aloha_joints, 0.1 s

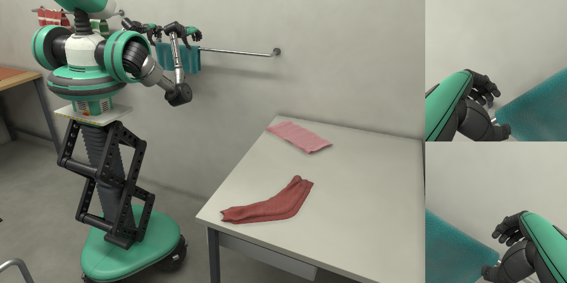R joints 40 14 -19 116 0 -82 24, 587 -143 578, 52 -1 -85, 85 -2 52, 48, tips 15 16 125, 21 78 125, 4 78 125, -12 79 122, -28 81 109. L joints 45 15 -30 113 -1 -83 33, 588 90 580, 53 0 -85, -85 1 -53, 48, tips 15 -15 124, 21 -78 125, 4 -78 125, -13 -78 122, -27 -81 109. Torso joints 336. Base. Camera -910 -1054 976, 76 41 -50, 46 -89 -4
[0.794, 0.259, -0.519, 1.969, -0.011, -1.451, 0.568, 0.50, 0.015, -0.015, 0.124, 0.021, -0.078, 0.125, 0.004, -0.078, 0.125, -0.013, -0.078, 0.122, -0.027, -0.081, 0.109, 0.692, 0.242, -0.339, 2.020, 0.004, -1.432, 0.421, 0.50, 0.015, 0.016, 0.125, 0.021, 0.078, 0.125, 0.004, 0.078, 0.125, -0.012, 0.079, 0.122, -0.028, 0.081, 0.109, 0.336, 0.000, 0.000, 0.000]

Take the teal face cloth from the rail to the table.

[0.791, 0.259, -0.520, 1.962, -0.013, -1.442, 0.569, 0.49, 0.015, -0.016, 0.124, 0.021, -0.077, 0.125, 0.004, -0.078, 0.125, -0.013, -0.079, 0.122, -0.027, -0.081, 0.109, 0.686, 0.243, -0.340, 2.015, 0.002, -1.421, 0.422, 0.50, 0.015, 0.015, 0.125, 0.021, 0.079, 0.125, 0.004, 0.078, 0.125, -0.012, 0.078, 0.122, -0.028, 0.081, 0.109, 0.336, 0.000, 0.000, 0.000]
